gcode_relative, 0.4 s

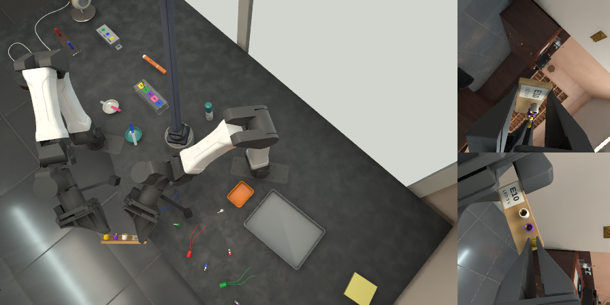R 366 -96 986, 71 54 -46, 45 16 88, 9. L 364 -5 939, 88 -36 -30, 42 34 84, 43. Camera 430 251 1896, -35 -6 -93, -18 98 0

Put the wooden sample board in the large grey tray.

T1 G91 G1 X-0.8 Y-0.7 Z-0.5 A19.3 B2.5 C-8.9 S22.8
T2 G91 G1 X0.0 Y0.0 Z0.0 A0.0 B0.0 C0.0 S38.1
